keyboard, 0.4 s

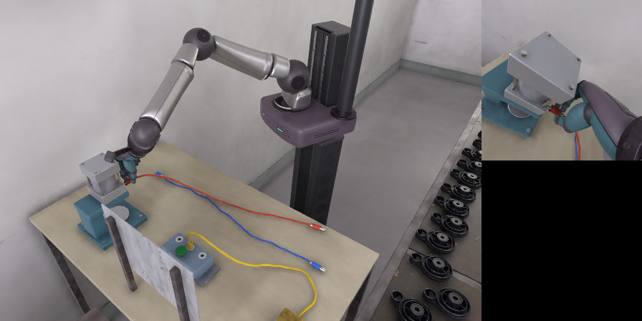R -361 709 852, -1 100 -2, -76 0 65, 9, tips 15 33 124, 24 58 126, 7 56 125, -10 42 56, -22 42 51. Base. Camera 861, -1 60 80, 100 1 0

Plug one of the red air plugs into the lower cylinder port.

> a1 s2 e1 x9 thumb 1 2 -1 index 0 -1 0 middle 0 -1 -1
